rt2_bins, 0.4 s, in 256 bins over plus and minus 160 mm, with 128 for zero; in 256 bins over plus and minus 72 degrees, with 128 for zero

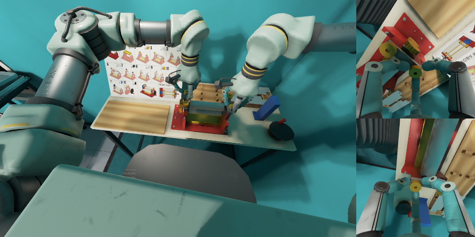R 435 -144 154, 0 0 -100, 97 -24 0, 30, tips 0 -23 147, 20 12 147, -20 11 147. L 488 43 139, 0 0 -100, 21 98 0, 29, tips 0 23 132, 20 -11 132, -19 -11 132. Base. Camera 97 12 515, 56 10 -83, 18 -98 0

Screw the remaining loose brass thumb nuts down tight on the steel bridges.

0 128 128 128 128 128 175 242 128 133 128 123 125 128 131 126 128 128 128 128 128 128 176 221 128 124 128 125 129 128 132 130 128 128 128 128
